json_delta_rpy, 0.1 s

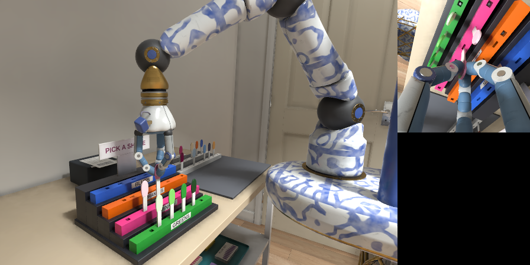R 393 366 139, -5 1 -100, 100 -6 -5, 0, tips 0 -8 146, 6 5 145, -5 5 144. Base. Camera 28 758 325, 53 -83 -18, -84 -55 3

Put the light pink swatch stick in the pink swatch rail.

{"arm": {"position": {"x": -0.2, "y": 0.6, "z": -1.7}, "grip": 0.07}}
